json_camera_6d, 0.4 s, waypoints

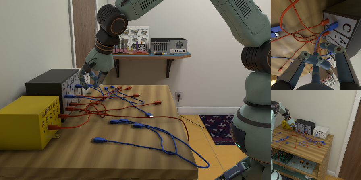R -149 -11 911, -32 79 53, -58 -60 54, 31, tips 0 28 102, 19 10 147, -18 10 146. Base. Camera 1160, -1 -96 -26
{"arm": {"position": [-0.149, -0.011, 0.911], "rotation": [-0.748, 0.139, -0.649, -0.584, -0.603, 0.543], "gripper": 0.031, "thumb": [0.000, 0.028, 0.102], "index": [0.019, 0.010, 0.147], "middle": [-0.018, 0.010, 0.146]}, "base": [0.000, 0.000, 0.000]}

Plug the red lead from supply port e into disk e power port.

{"arm": {"position": [-0.105, -0.022, 0.983], "rotation": [-0.980, -0.048, -0.191, -0.129, -0.576, 0.807], "gripper": 0.031, "thumb": [0.000, 0.028, 0.102], "index": [0.018, 0.010, 0.147], "middle": [-0.018, 0.009, 0.146]}, "base": [0.000, 0.000, 0.000]}
